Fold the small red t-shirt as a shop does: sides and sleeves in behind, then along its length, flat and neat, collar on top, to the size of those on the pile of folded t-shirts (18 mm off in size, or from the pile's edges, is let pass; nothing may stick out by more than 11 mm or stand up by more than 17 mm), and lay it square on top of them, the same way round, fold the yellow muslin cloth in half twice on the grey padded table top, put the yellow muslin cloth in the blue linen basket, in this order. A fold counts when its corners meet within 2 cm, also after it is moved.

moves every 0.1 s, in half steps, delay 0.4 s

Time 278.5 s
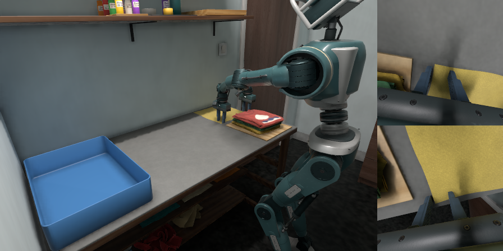C523 R592637629498600503438496578034e666564613 L546638590497600503437496578034e559557519

R500506500 L500506500
R500506500 L500506500
R500506500 L500506500
R500506500 L500506500
R500506500 L500506500
R500508500 L500508500
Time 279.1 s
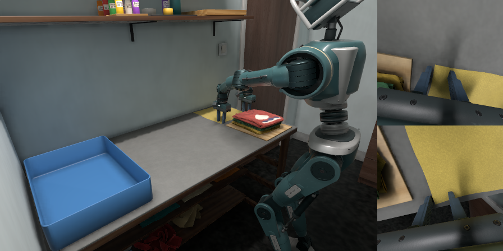C523 R592638629498600503438496578034e666564613 L546639590497600503437496578034e560558519

R500508500
L500506500
hold
L498508500
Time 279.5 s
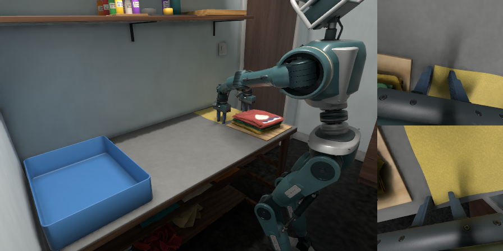C523 R592639628498600503438496578034e665564612 L546640590497600503437496578034e561559519

hold
R500506500
hold
hold
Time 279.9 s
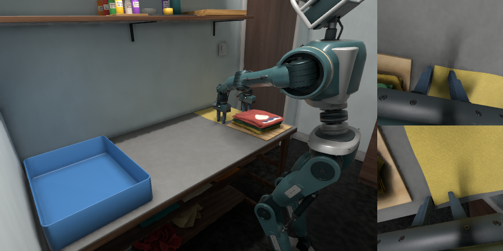C523 R592639628497600503438496578034e665564612 L546640590497600503437496578034e561559519

L500506500500500500500
L498506500498500498500
R500506500500498500500
L500506500498500498500
R498508502500500498496 L498508500498500498496
L498506500
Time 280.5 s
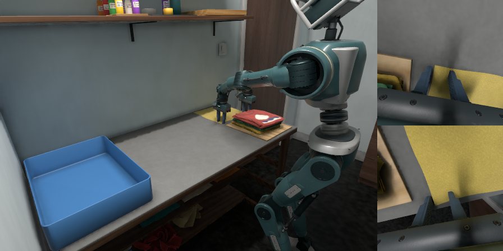C523 R592639628497600503438496578034e665564612 L546640590498600503437496578034e561559520

R497506505500500500492 L498506500500500500495
R498506502
R498506502500498500500
hold
